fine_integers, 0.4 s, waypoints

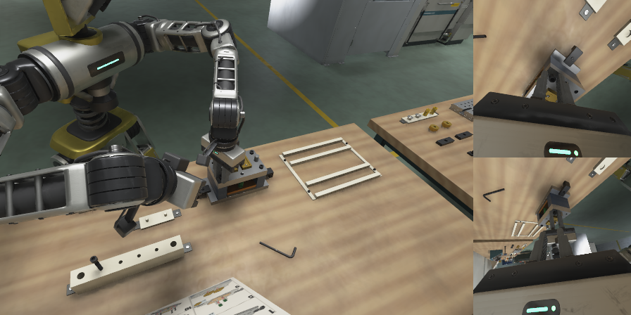R 500 -180 239, 0 69 -72, -100 0 0, 21. L 492 -36 108, 0 0 -100, -96 28 0, 19. Base. Camera 696 -438 627, -27 66 -70, 89 45 8
50026,-17975,23903,-17767,17689,7164,2085,49171,-3596,10764,18871,-25104,-77,1874,0,0,0

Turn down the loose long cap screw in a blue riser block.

50000,-17988,23904,-17767,17686,7163,2085,49207,-3594,10798,22723,-21759,2,0,1,4,3
